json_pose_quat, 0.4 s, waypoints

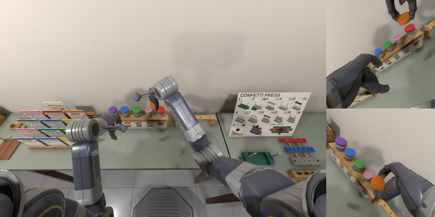R 536 45 1076, -1 0 -100, 94 34 -1, 43, tips 15 17 124, 24 75 125, 6 74 125, -10 43 56, -22 42 51. L 403 223 1043, 0 0 -100, -100 -2 0, 65, tips 15 -6 125, 24 -87 126, 7 -87 125, -10 -40 66, -22 -40 59. Base. Head 0 52. Camera 108 1 1589, 61 0 -79, 0 -100 0
{"right": {"position": [0.536, 0.045, 1.076], "rotation": [0.002, -0.573, -0.820, 0.003], "gripper": 0.043, "thumb": [0.015, 0.017, 0.124], "index": [0.024, 0.075, 0.125], "middle": [0.006, 0.074, 0.125], "ring": [-0.010, 0.043, 0.056], "little": [-0.022, 0.042, 0.051]}, "left": {"position": [0.403, 0.223, 1.043], "rotation": [0.001, 0.715, -0.699, 0.000], "gripper": 0.065, "thumb": [0.015, -0.006, 0.125], "index": [0.024, -0.087, 0.126], "middle": [0.007, -0.087, 0.125], "ring": [-0.010, -0.040, 0.066], "little": [-0.022, -0.040, 0.059]}, "base": [0.000, 0.000, 0.000], "head": [0.001, 0.908]}

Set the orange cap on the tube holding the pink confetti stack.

{"right": {"position": [0.575, 0.087, 1.032], "rotation": [0.000, -0.573, -0.819, -0.001], "gripper": 0.028, "thumb": [0.016, 0.032, 0.122], "index": [0.023, 0.067, 0.124], "middle": [0.006, 0.068, 0.123], "ring": [-0.010, 0.044, 0.056], "little": [-0.021, 0.041, 0.052]}, "left": {"position": [0.403, 0.223, 1.042], "gripper": 0.066, "little": [-0.021, -0.039, 0.059]}, "head": [0.000, 0.906]}
